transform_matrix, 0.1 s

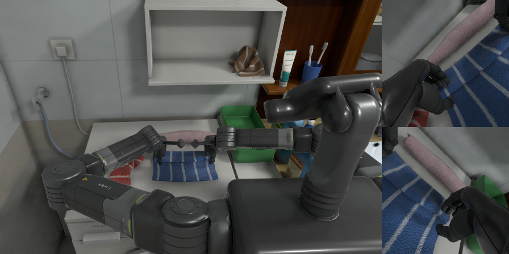R 552 100 32, 9 0 -100, 99 14 9, 30, tips 15 24 124, 21 69 125, 4 69 125, -12 69 122, -27 71 109. L 552 293 32, 9 -1 -100, -99 13 -9, 30, tips 15 -25 124, 21 -69 125, 4 -69 125, -12 -70 121, -27 -72 109. Base. Camera -301 249 786, 81 -7 -58, -6 -100 3
right matrix: -0.144 0.985 0.093 0.552 0.989 0.145 -0.001 0.100 -0.015 0.092 -0.996 0.032; gripper: 0.030; thumb: 0.015 0.024 0.124; index: 0.021 0.069 0.125; middle: 0.004 0.069 0.125; ring: -0.012 0.069 0.122; little: -0.027 0.071 0.109
left matrix: -0.127 -0.988 0.089 0.552 -0.992 0.127 -0.007 0.293 -0.004 -0.089 -0.996 0.032; gripper: 0.030; thumb: 0.015 -0.025 0.124; index: 0.021 -0.069 0.125; middle: 0.004 -0.069 0.125; ring: -0.012 -0.070 0.121; little: -0.027 -0.072 0.109
base: 0.000 0.000 0.000

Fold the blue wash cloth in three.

right matrix: -0.144 0.987 0.073 0.537 0.990 0.144 0.003 0.100 -0.008 0.073 -0.997 0.032; index: 0.021 0.070 0.125; ring: -0.012 0.070 0.122; little: -0.027 0.072 0.109
left matrix: -0.127 -0.989 0.069 0.538 -0.992 0.127 -0.003 0.294 -0.005 -0.069 -0.998 0.032; thumb: 0.015 -0.024 0.124; index: 0.021 -0.070 0.125; ring: -0.013 -0.069 0.122; little: -0.028 -0.071 0.110
